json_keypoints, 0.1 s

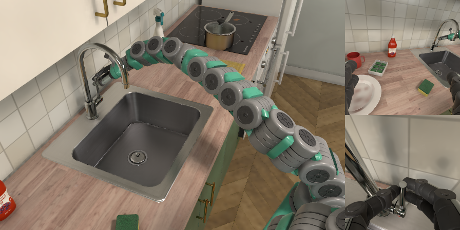R 960 -44 1050, 65 53 -54, 63 -78 0, 4, tips 0 -12 145, 12 8 147, -12 10 147. L 221 508 1252, 94 -17 -29, -14 -99 9, 126, tips 0 75 145, 12 -74 147, -12 -74 147. Camera 30 541 1754, 51 -57 -64, -75 -66 0
{"right": {"points": [881.9, -107.1, 1115.1, 952.7, -34.2, 1050.1, 968.0, -53.2, 1050.1], "thumb": [0.0, -12.3, 145.3], "index": [11.5, 7.9, 146.7], "middle": [-11.5, 10.5, 146.9]}, "left": {"points": [108.0, 527.3, 1287.7, 210.5, 435.5, 1259.3, 231.4, 579.5, 1245.6], "thumb": [0.0, 75.1, 145.4], "index": [11.5, -74.1, 146.5], "middle": [-11.5, -74.1, 146.5]}}

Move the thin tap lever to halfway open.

{"right": {"points": [880.2, -107.8, 1114.6, 952.7, -36.5, 1050.1, 965.3, -52.0, 1050.1], "thumb": [0.0, 3.6, 137.3], "index": [11.5, -3.6, 140.6], "middle": [-11.5, -3.3, 140.5]}, "left": {"points": [107.8, 527.6, 1287.7, 210.3, 435.8, 1259.3, 231.2, 579.7, 1245.6]}}
